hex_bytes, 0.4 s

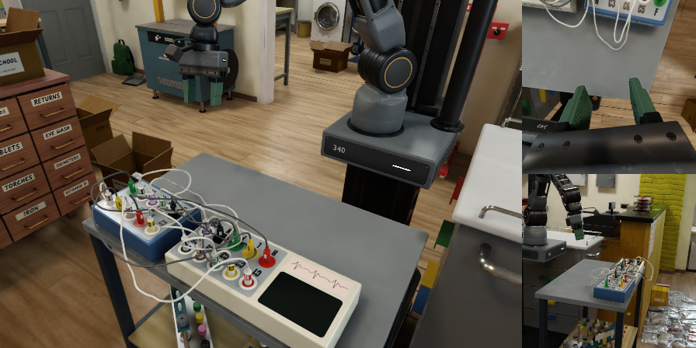R -131 279 771, -7 97 -23, -96 0 29, 53. Base. Camera 1372, 0 53 85, 100 -1 0

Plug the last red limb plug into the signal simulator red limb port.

80080080080080080000A800800800
